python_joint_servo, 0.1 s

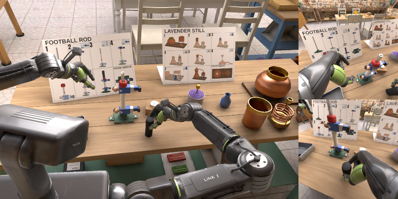R joints -41 100 37 109 116 -37 22, 465 -295 854, -4 57 -82, 100 7 1, 16, tips 15 25 124, 15 69 125, 7 44 66, -10 40 59, -21 40 54. L joints 113 22 -93 89 81 -56 93, 561 -60 1000, 3 -59 -81, -100 -8 2, 25, tips 15 -19 124, 15 -75 125, 6 -44 74, -10 -40 66, -22 -39 60. Torso joints 242. Base. Camera -266 -178 1609, 76 -11 -65, -9 -99 6
right.servo_j([-0.722, 1.744, 0.648, 1.907, 2.017, -0.641, 0.378])
right.gripper.move(0.016)
right.move_thumb(0.015, 0.025, 0.124)
right.move_index(0.015, 0.069, 0.125)
right.move_middle(0.007, 0.044, 0.066)
right.move_ring(-0.010, 0.040, 0.059)
right.move_little(-0.021, 0.040, 0.054)
left.servo_j([1.965, 0.391, -1.628, 1.556, 1.412, -0.969, 1.617])
left.gripper.move(0.025)
left.move_thumb(0.015, -0.019, 0.124)
left.move_index(0.015, -0.075, 0.125)
left.move_middle(0.006, -0.044, 0.074)
left.move_ring(-0.010, -0.040, 0.066)
left.move_little(-0.022, -0.039, 0.060)
torso.move(0.242)
base.move(0.000, 0.000, 0.000)

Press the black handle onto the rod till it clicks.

right.servo_j([-0.690, 1.749, 0.659, 1.902, 2.024, -0.678, 0.395])
right.gripper.move(0.001)
right.move_thumb(0.016, 0.041, 0.120)
right.move_index(0.017, 0.053, 0.121)
right.move_middle(0.007, 0.044, 0.064)
right.move_ring(-0.010, 0.041, 0.057)
right.move_little(-0.021, 0.040, 0.052)
left.move_thumb(0.015, -0.018, 0.124)
left.move_middle(0.006, -0.043, 0.074)
left.move_little(-0.021, -0.039, 0.060)
